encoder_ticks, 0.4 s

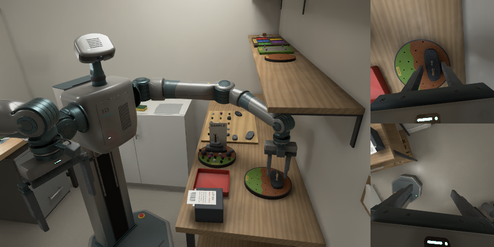R joints -8 120 19 118 -60 84 -146, 433 -445 321, 0 0 -100, 0 -100 0, 128. L joints 90 27 -104 52 98 -79 134, 786 301 51, 0 0 -100, 94 34 0, 61. Torso joints 718. Base. Camera 975 -660 780, -52 73 -44, 83 55 -6
1954,3409,2269,3389,1369,3009,383,128,3067,2356,868,2636,3166,1152,3570,61,718,0,0,2048

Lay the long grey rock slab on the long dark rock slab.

1954,3409,2270,3388,1370,3009,382,128,3119,2523,840,2834,3160,1152,3557,61,717,0,0,2048
